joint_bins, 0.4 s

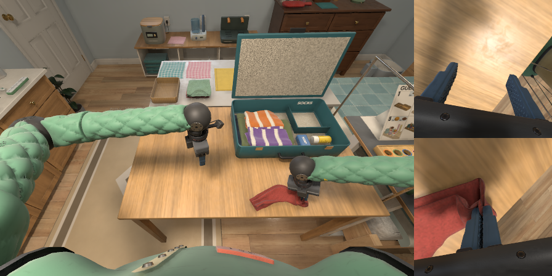R joints 63 69 -111 127 -127 85 -84, 398 -431 848, -18 -35 -92, -42 -82 39, 3. L joints 60 36 -83 128 64 -96 15, 507 15 1022, 0 0 -100, -96 -27 0, 71. Torso joints 866. Base. Head 0 52. Camera 119 -21 1620, 62 1 -79, 0 -100 -1

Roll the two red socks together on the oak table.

132 105 122 118 139 161 142 9 128 128 128 128 128 128 128 164 128 128 128 128 128 128
